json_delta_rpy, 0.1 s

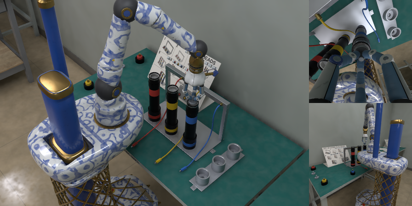R 367 -199 1050, -1 1 -100, -85 -53 0, 8, tips 0 -10 147, 12 7 146, -10 6 147. Base. Camera -568 -990 2132, 49 55 -68, 74 -67 0

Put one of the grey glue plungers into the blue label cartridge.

{"arm": {"position": {"x": 0.0, "y": -0.1, "z": -2.8}, "grip": 0.00}}
